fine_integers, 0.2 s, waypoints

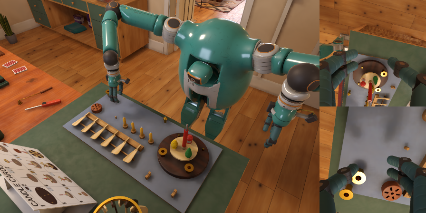R 372 -361 91, 1 4 -100, 94 35 2, 48, tips 0 -33 145, 12 32 147, -12 32 146. L 392 365 306, 0 0 -100, 99 17 0, 50, tips 0 34 145, 12 -33 147, -12 -33 147. Base. Camera 946 321 850, -59 -41 -69, -58 81 0
37183,-36107,9075,-17876,-25696,-560,4797,0,-3315,14522,1151,3181,14678,-1152,3205,14643,39174,36493,30603,20237,24003,-69,4962,0,3399,14519,1151,-3273,14655,-1152,-3274,14659,0,0,0

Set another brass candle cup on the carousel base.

35861,-40158,7974,-17919,-25760,-313,4785,0,-3290,14520,1152,3269,14667,-1151,3215,14636,39165,36506,30618,20241,24009,-62,5032,0,3427,14523,1152,-3332,14654,-1151,-3333,14658,-2,-20,0
